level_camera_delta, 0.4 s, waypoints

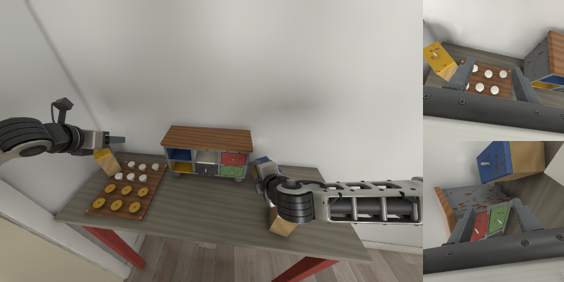R 160 387 317, 0 58 81, 28 78 -56, 63. L -334 291 382, 9 62 78, 99 0 -12, 62. Base. Camera 531, 0 62 79, 100 0 0

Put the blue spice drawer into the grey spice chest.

R526493517478536551515 L500500500 B500500500
